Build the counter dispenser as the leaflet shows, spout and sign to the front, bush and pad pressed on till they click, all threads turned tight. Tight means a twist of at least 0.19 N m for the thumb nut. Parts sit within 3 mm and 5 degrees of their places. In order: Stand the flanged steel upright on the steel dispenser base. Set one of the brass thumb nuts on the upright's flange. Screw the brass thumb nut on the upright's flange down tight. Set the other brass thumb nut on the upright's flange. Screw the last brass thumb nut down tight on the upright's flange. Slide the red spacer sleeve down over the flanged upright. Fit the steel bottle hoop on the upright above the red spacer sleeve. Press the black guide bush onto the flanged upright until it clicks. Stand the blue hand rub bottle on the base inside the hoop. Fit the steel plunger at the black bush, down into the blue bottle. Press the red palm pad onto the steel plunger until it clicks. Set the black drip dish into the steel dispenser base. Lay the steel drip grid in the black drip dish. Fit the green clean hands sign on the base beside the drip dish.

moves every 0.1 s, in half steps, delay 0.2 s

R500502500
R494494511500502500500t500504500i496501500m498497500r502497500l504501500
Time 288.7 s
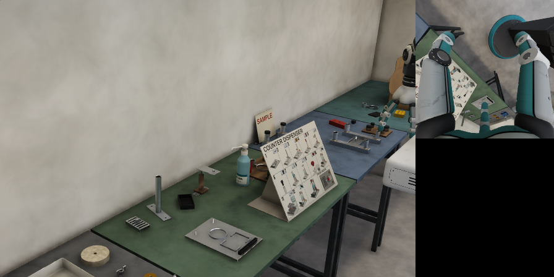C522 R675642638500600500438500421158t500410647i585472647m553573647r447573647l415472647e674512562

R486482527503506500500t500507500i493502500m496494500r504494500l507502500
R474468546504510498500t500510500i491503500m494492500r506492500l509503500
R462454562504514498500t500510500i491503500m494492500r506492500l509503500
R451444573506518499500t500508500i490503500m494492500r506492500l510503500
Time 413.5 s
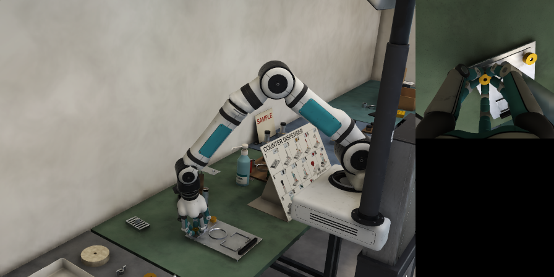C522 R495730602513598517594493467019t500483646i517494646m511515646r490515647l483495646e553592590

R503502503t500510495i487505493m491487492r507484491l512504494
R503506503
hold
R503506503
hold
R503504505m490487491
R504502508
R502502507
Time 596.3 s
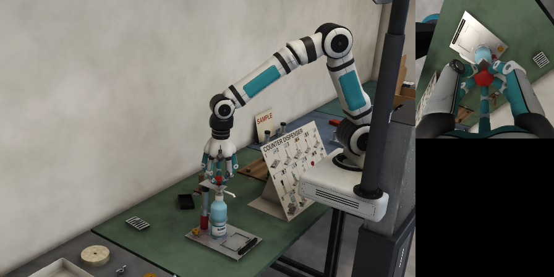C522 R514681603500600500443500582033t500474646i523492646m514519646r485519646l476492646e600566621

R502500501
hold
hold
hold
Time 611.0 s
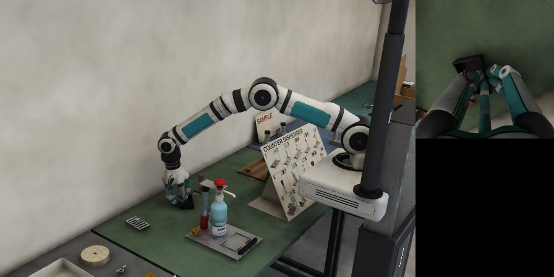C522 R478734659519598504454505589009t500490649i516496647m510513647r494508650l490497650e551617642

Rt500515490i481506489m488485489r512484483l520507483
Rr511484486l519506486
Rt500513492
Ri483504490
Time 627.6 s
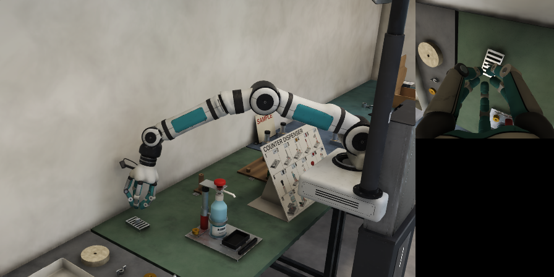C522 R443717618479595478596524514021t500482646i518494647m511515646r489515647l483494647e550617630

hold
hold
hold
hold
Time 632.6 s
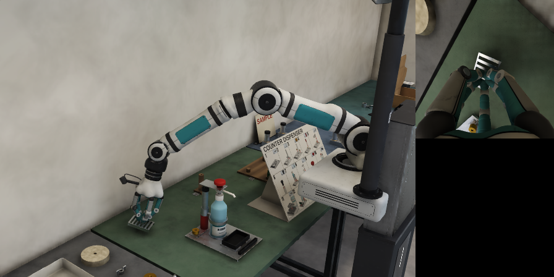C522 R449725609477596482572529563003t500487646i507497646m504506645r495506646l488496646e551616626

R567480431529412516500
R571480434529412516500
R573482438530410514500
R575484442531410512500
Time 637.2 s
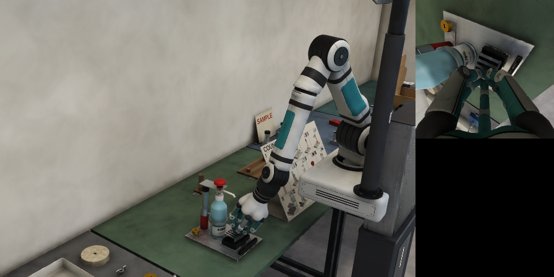C522 R532722591460590516523526406003t500487646i507497646m505506645r495506646l488496646e593573603

R507502503
R509500502
R506502502501500498500
R502506504501500496500
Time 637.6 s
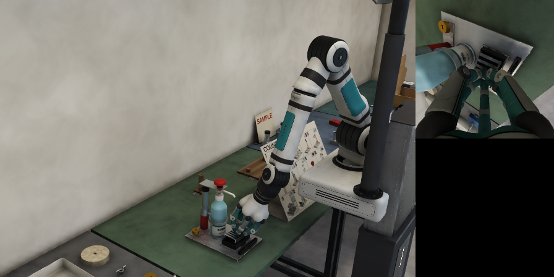C522 R533723591460590515523526406003t500487646i507497646m505506645r495506646l488496646e593574603

R499512502502500494500
R497512500502500491500
R497512500502500491500t499509496r507489492l514499493
R496510502503500490500
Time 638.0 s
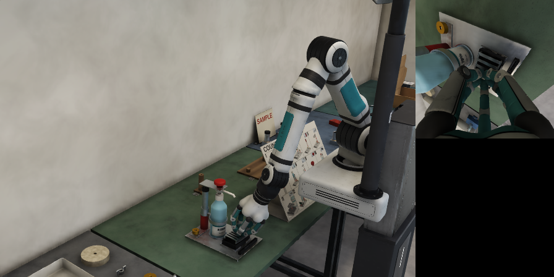C522 R533724591463591516524526406003t500487646i507497646m505506645r495506646l488496646e592574602

R496510499503500490500
R496510499503500490500t499509495l515500492
R496508499502500491500
R497504500501500493500
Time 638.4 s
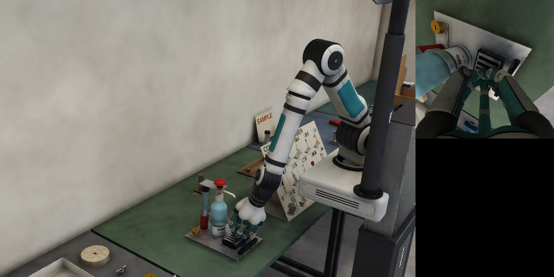C522 R533727591470594518525527407003t500487646i507497646m505506645r495506646l488495646e589576602

hold
hold
Rt499508496i487504492m496494496r507490493l513500493
R502498501t500504498i494502496m498497498r503495497l506500497
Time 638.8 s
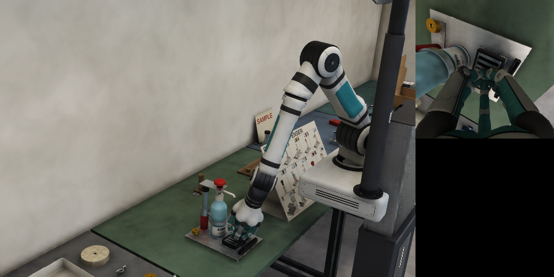C522 R532728591475595519527526407003t500487646i507497646m505506645r495506646l488495646e587577601

Rt500499500i501500500m501500500r500500499l500499500
R502498501r500501500l499500500
Rm501501500
Rt500500499i500500499r499500500l500500499
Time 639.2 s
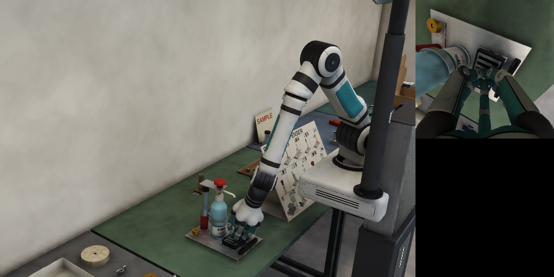C522 R532728590475595519527526407006t500485647i509496647m505507646r494507647l486495646e587577601

Rt500498499i501499499m501502499r498501499l499499499
Ri503499499m500502500r498501499l498499499
Rt500499500i506498500m502504501r497504500l499499500
Rt500501501i506499501r497505501l500500501
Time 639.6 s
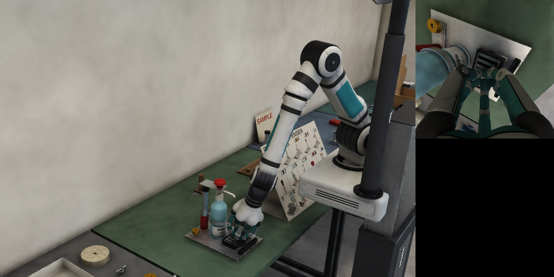C522 R532727590475595519527526407009t500484646i510496646m506508645r493508646l485495646e587577601

R502496501t500499501i506499501m503505501r497506501l499500501
R507472498t500495500i507498500m504507500r496507500l495499500
R513442493t500494500i506498500m505507500r496506500l494499500
R516410490
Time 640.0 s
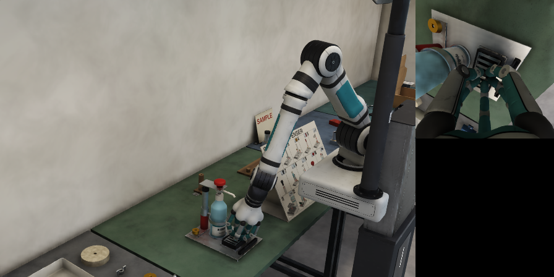C522 R532726590475595519527526407017t500483647i516495646m508512646r490513647l484494646e588577602

R516386490499502502500
R515374491497508503500
R508370496496516502500
R499368504492526504500
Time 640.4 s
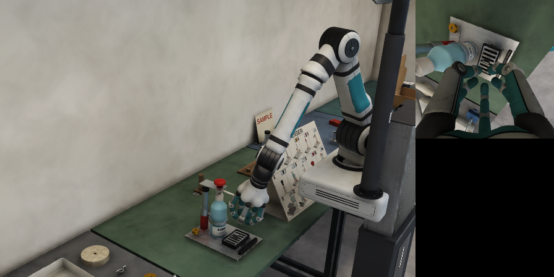C522 R535705588474595519525526407029t500478647i521493646m513518646r487518647l479493646e602568608

R491368514488538506500
R483372530484552507500
R475380547481564510500
R470400568478576511500
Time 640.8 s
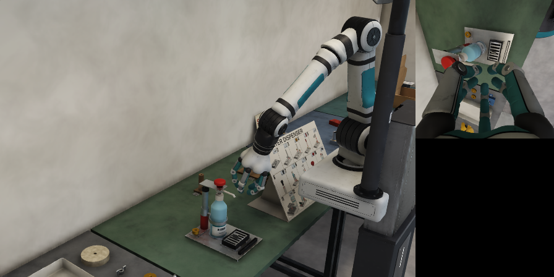C522 R535677590474595518503519402029t500478647i521493646m513519646r486518647l478493646e621561620

R471422590476586511500
R475450606474590513500
R485474617477590512500
R497498624478590511500
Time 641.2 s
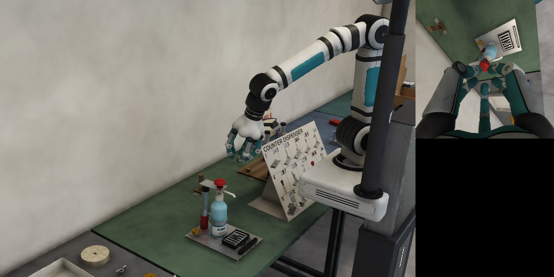C522 R528657605476596515447500415029t500478647i521493646m513519646r486518647l478493646e632560627

R506516629478590511500
R515530628481586510500
R523540627484580507500
R531548623485574506500
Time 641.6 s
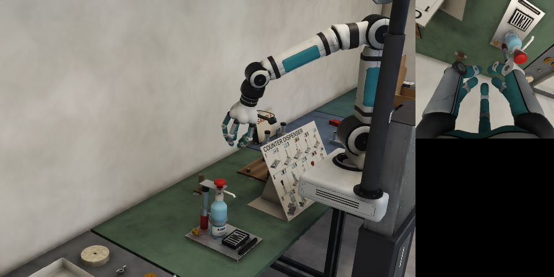C522 R528657632478597514407483468029t500478647i521493646m513519646r486518647l478493646e636560628

R537554620486570504500
R542556617488566506500
R546558615489562504500
R551562611490558502500
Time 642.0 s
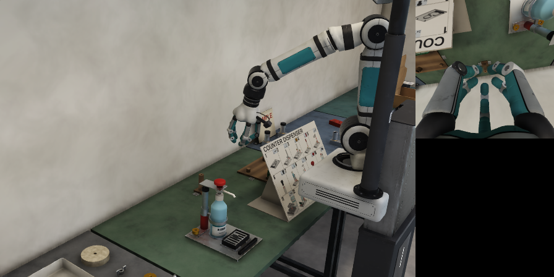C522 R535667658482597513405479524029t500478647i521493646m513519646r486518647l478493646e635560628

R554564608492556504500
R559566605492554504500
R560566603492550501500
R562566602492548501500
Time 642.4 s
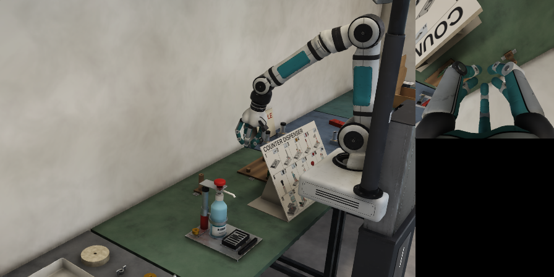C522 R546680681484598512425480564029t500478647i521493646m513519646r486518647l478493646e628560631

R564568599494546501500
R568568597494544501500
R568568594494540501500
R569568590496532499500
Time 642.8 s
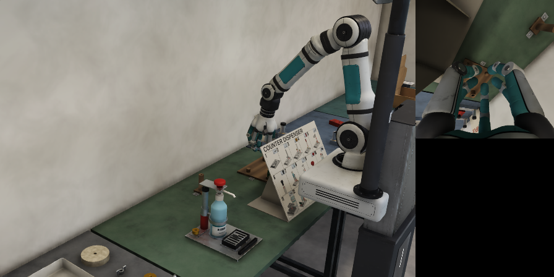C522 R559693703487599510453485587029t500478647i521493646m513519646r486518647l478493646e620562641

R567564580496520499500
R553554561498508499500
R537544543501502498500
R519536524
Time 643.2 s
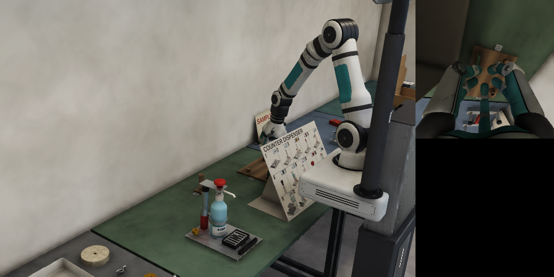C522 R574707721489599508473489596029t500478647i521493646m513519646r486518647l478493646e615567658

R508532506
R503520500
hold
hold
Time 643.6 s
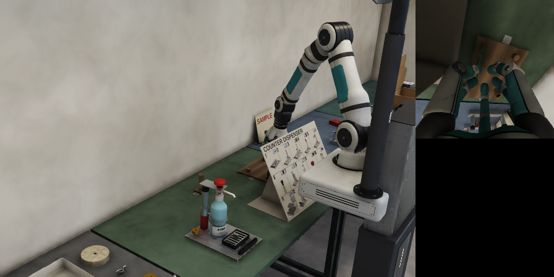C522 R577714725489599509473489596029t500478647i521493646m513519646r486518647l478493646e613570666

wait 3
R498500499
hold
hold
R501502498
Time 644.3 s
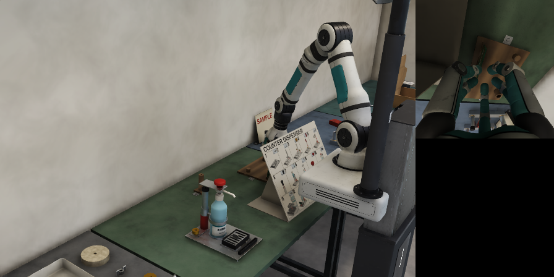C522 R577714725489599509473488596029t500478647i521493646m513519646r486518647l478493646e613571666

hold
R501504498
R503518503
R505534504499498502500
R503542503
R503544503500498500500
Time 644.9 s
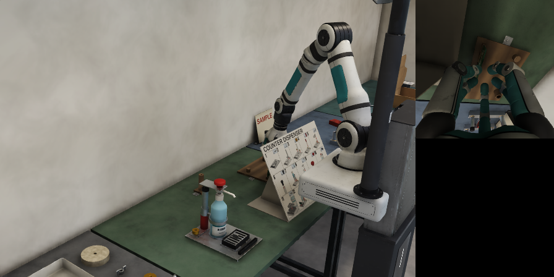C522 R577716725489599509473488596029t500478647i521493646m513519646r486518647l478493646e612571667

R502538501
R500530500
R501516498
R501506498
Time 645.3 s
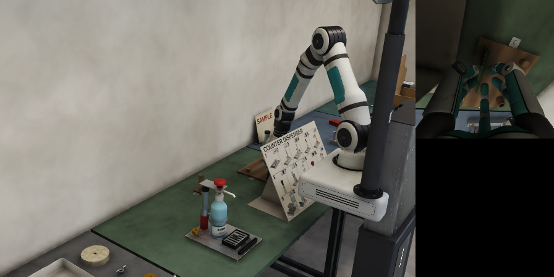C522 R578724726489599508472489595029t500478647i521493646m513519646r486518647l478493646e610576673

hold
hold
Rt500504500i497501500m499497500r503497500l503501500
Rt500505500i496502500m498496500r503496500l505501500
Rt500505500i496502500r504495500
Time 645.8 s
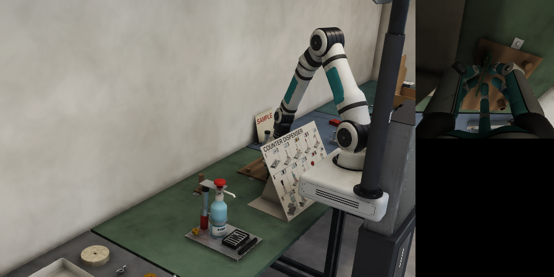C522 R578726726489599508472489595029t500478647i521493646m513519646r486518647l478493646e609577675

Rt500505500i495502500m497496500r504495500l505501500
Rt500505500i495501500m497496500r504495499l505502500
Rt500505500i495501500m497496500r504495499l505502500
Rt500500499i495501500m497496500r503495500l505502500
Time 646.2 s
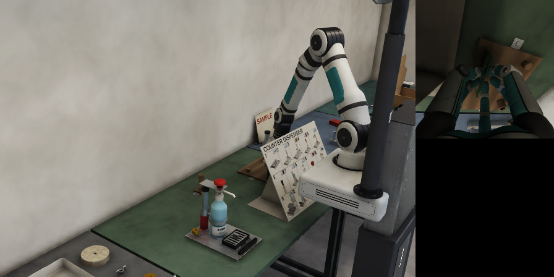C522 R578726726489599508472489595019t500483647i517495647m511515646r490514647l483494647e609577675

Ri494502499m497496500r503495499l501500499
Ri493502499m497496500r503494499l500500499
Ri493502499m496495500r504492501
Ri493502501m496495500
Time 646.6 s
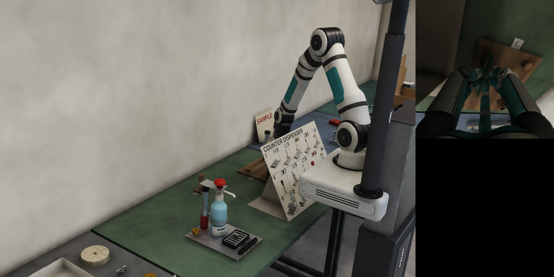C522 R578726726489599508472489595012t500484647i513496648m508511647r494511648l486495648e609577675

Ri492502501m495493501
Rt500510495i484505489m490487489r512484487l514506492
Rt500519488i472510474m482476475r520474473l526510481
Rt500526482i465513462m478470462r525468461l534513471
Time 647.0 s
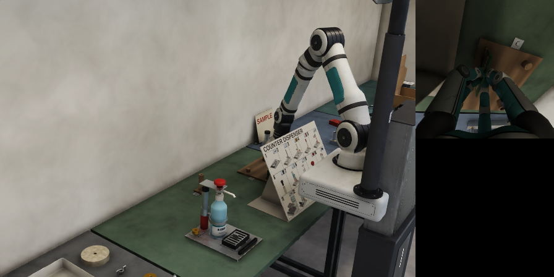C522 R578726726489599508472489595009t500483647i510496651m507509650r494508651l485494647e609577675

Rt500524483i466512466m479471466r524469464l531514473
Ri467512468m479472468r524469467l530515474
Rt500523485i467512469m479472470l529515475
hold
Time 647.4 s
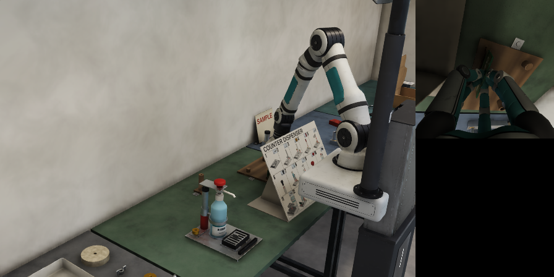C522 R578726726489599508472489595003t500487645i507497647m505506646r496505648l489494645e609577675

hold
R500482500t500522485m479472469r524468466l529515475
R500466500
R500462500
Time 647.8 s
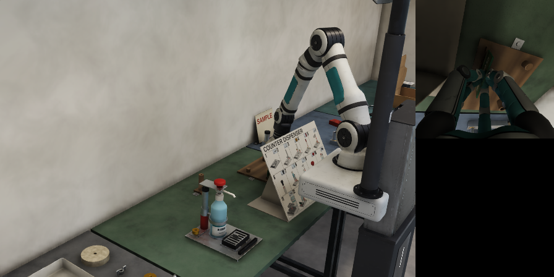C522 R578726726489599508472489595003t500487645i507497647m505506647r496505648l489494645e609577675

R500468500l528516475
R500482500
hold
Ri467511468l527517475
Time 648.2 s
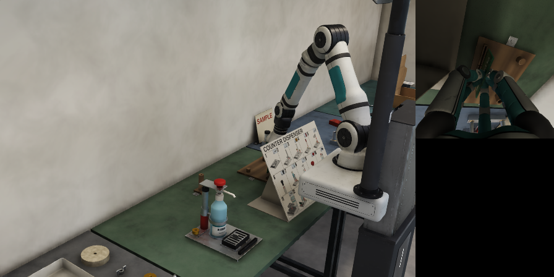C522 R578719726489599508472489595003t500487645i507497647m505507647r496505648l490494645e611573670

hold
hold
R488488483t500521486i467511469r524467465l527518476
R473472463501500498500
R457452445
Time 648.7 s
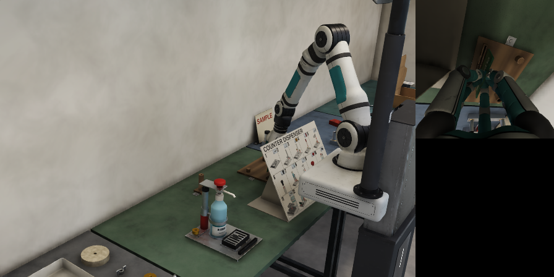C522 R577718726489599508472489595003t500487645i507497647m505507647r496505648l489494645e612573669

R445438435501500498500
R438426427
R436422420501500498500
R439422417r524467464l526519476
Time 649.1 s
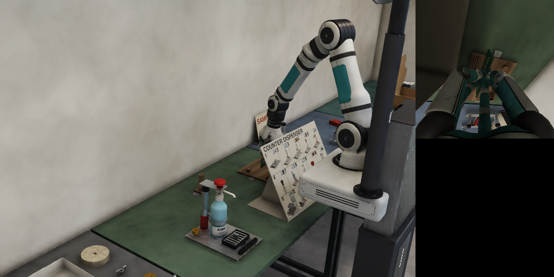C522 R567707713490599510472488595003t500487645i507497647m505507647r496505649l489494645e612567658

R438426414
R441428411500500500500
R445430406500500497500
R449434402r524466463l525520477
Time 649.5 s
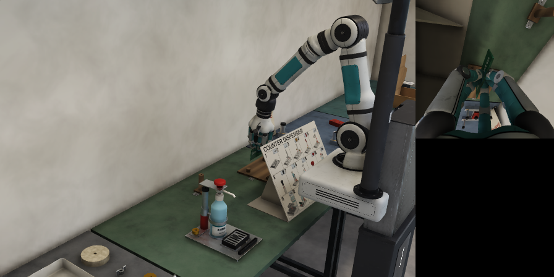C522 R554690696491599511472487595003t500487645i507497647m505507647r496505649l489494645e618562642

R452438397
R457446391500500500500
R461452386
R468460381498500499500
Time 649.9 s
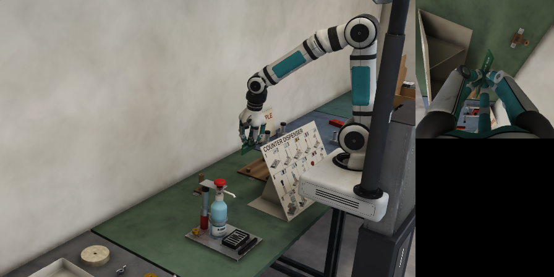C522 R543676674492599512472486595003t500487645i507497647m505507647r496505649l489494645e625560632

R474468376500500497500
R483480372r524465462l525521477
R489492370
R497504371497500497500
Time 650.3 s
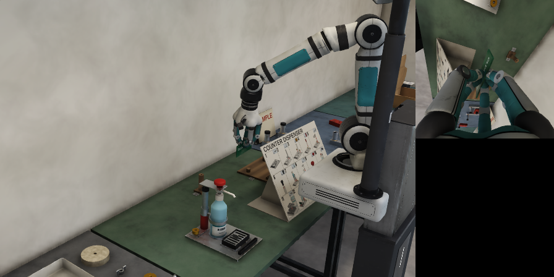C522 R537668648494599514472485595003t500487645i507497647m505507647r496505649l489494645e630560629

R504518372
R510532374t501520487r524465461l524522477
R517544377498500499500
R524560385
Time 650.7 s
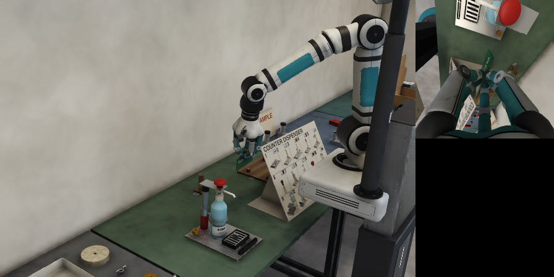C522 R536669621495599514472485595003t500487645i507497647m505507647r496505649l489494645e629560627

R526572392
R527586403
R525598415
R520610431
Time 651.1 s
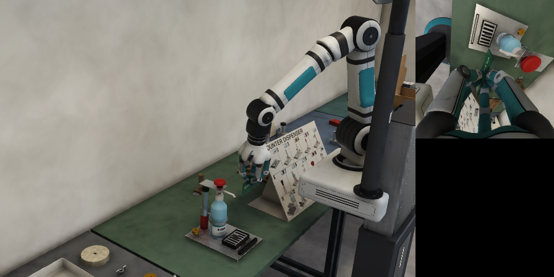C522 R541682596495599514472485595003t500487645i507497647m505507647r496505649l489495645e621561623

R510618449t501520487r524464460
R497616475498500499500
R488606496
R482580509t501520487r524464459l523523477
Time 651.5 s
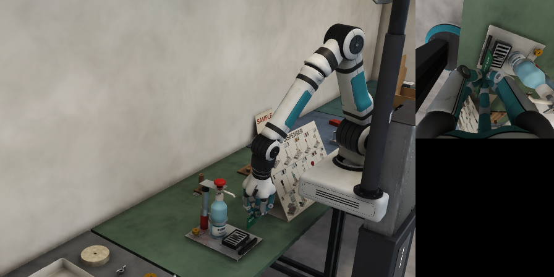C522 R544705583495599514472485595003t500487645i507497647m505507647r496505649l489495645e606566611

R484554513
R491526511
Rt501519488
hold
